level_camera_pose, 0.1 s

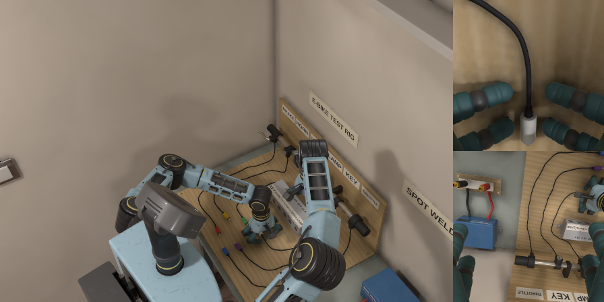R 142 1195 933, 0 100 0, -60 0 80, 112, tips 19 -66 131, 19 66 131, -19 66 131, -19 -66 131. L 12 1596 1123, 0 100 0, -91 0 -41, 24, tips 19 20 109, 19 -20 109, -19 -20 109, -19 20 109. Base. Camera 2398, -5 71 70, 100 7 0
R536799483500600500440500580112t500500500i500500500m500500500r500500500 L503899531500600500409500459024t500500500i500500500m500500500r500500500 B500500500

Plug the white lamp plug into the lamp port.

L503899531500600500409500459015t500495500i500505500m500505500r500495500
